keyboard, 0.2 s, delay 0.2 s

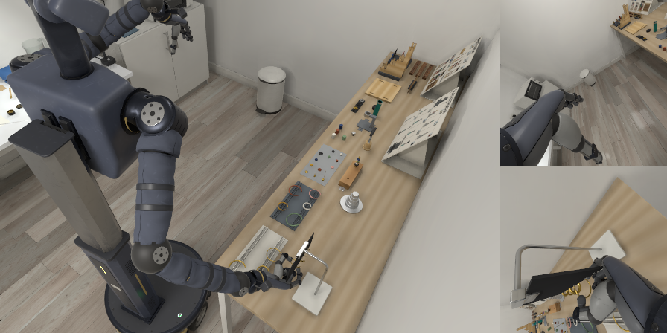R 180 1014 485, 62 -1 78, 59 67 -45, 21, tips 16 22 107, 17 71 108, 6 45 64, -10 42 57, -22 42 52. L -248 623 1187, 0 100 0, -43 0 -90, 96, tips 15 12 123, 21 -106 124, 4 -106 125, -13 -107 122, -28 -104 102. Base. Camera 1945, 2 74 67, 100 -3 0

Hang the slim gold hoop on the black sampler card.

R> d3 s2 x15 index 0 -1 0
